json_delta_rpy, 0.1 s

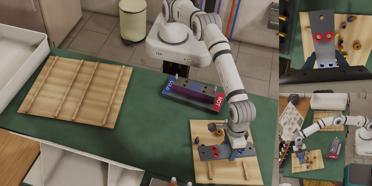R 690 380 85, 0 1 -100, -91 -42 0, 58. Base. Camera 1456 284 1156, -64 -22 -74, -32 95 0

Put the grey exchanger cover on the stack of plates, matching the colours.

{"arm": {"position": {"x": -20.7, "y": -13.4, "z": 13.7}, "rotation": {"roll": -0.2, "pitch": -0.1, "yaw": 10.1}, "grip": 0.39}}
